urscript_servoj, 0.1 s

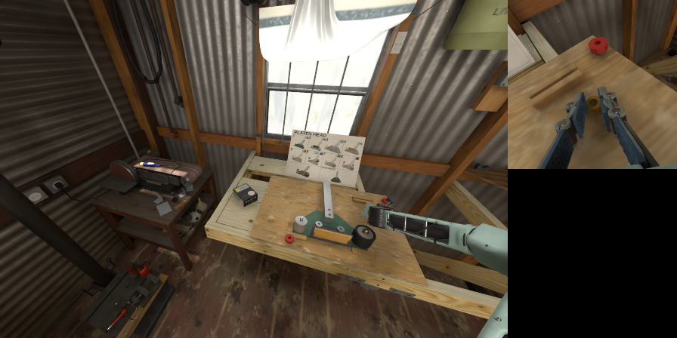R joints 33 71 51 93 -142 43 -71, 778 -29 34, 79 -13 -60, -17 -99 0, 21. Torso joints 413. Base. Camera -6 181 689, 69 43 -58, 53 -85 0
servoj([0.5833, 1.2387, 0.8837, 1.6203, -2.4745, 0.7440, -1.2458])
rq_move(215)
set_torso([0.413])
set_base([0.000, 0.000, 0.0000])

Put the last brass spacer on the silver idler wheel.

servoj([0.5942, 1.2196, 0.9016, 1.6312, -2.4445, 0.7448, -1.2711])
rq_move(234)
